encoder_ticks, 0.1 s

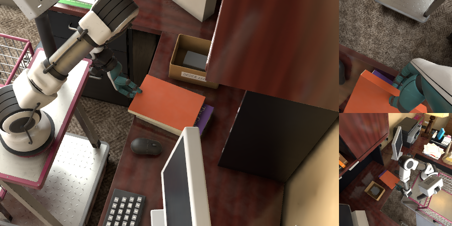R joints -39 48 37 137 -99 71 -7, 567 188 819, 97 -20 -14, -14 3 -99, 14, tips 15 35 123, 21 63 125, 4 63 127, -12 64 123. Camera 808 -644 2157, -7 50 -86, 97 24 6
1599,2600,2464,3606,923,2857,1968,14,15,35,123,21,63,125,4,63,127,-12,64,123

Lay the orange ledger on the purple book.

1648,2575,2490,3608,936,2785,1922,0,15,37,122,22,61,125,5,62,126,-13,62,122
